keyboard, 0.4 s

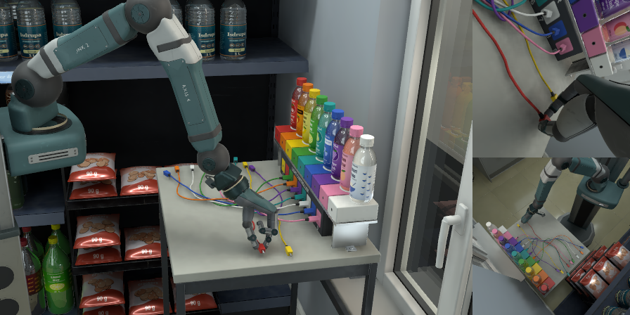R 69 726 1187, 4 93 -36, 97 5 23, 0, tips 15 35 124, 16 57 125, 7 44 70. Base. Camera 752, 1 39 92, 100 -1 0

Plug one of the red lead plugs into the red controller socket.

> a12 r58 w42 k4 q12 j5 x1 thumb -1 -9 3 index -1 9 5 middle 0 0 -2
